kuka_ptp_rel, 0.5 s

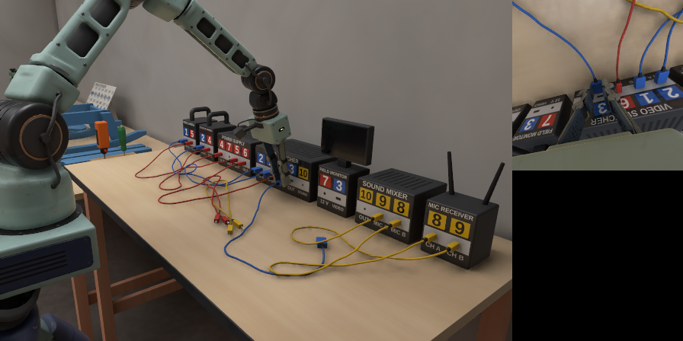R joints -23 39 -25 95 26 34 -13, 636 47 63, 29 0 -96, 1 100 0, 20. Torso joints 316. Base. Camera -70 -751 415, 59 75 -30, 79 -61 0

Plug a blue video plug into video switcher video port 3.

PTP_REL {A1 1.42, A2 3.63, A3 0.31, A4 -6.32, A5 -0.05, A6 2.87, A7 0.85}
GRIP(0.0)
SET_base({forward -0.4, left -0.1, turn_left -0.04})
